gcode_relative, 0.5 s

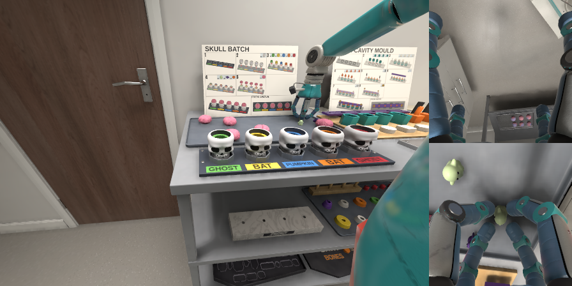R 339 -726 25, 0 1 -100, 36 -93 -1, 21, tips 0 -17 123, 17 0 124, 0 18 124, -17 0 123. L 396 370 265, 0 0 -100, 0 -100 0, 126, tips 0 73 123, 73 0 123, 0 -73 123, -73 0 123. Base. Head -41 29. Camera 145 -60 213, 66 -58 -48, -66 -75 0

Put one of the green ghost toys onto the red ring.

T1 G91 G1 X0.2 Y0.4 Z29.9 A0.0 B0.0 C0.0 S20.9
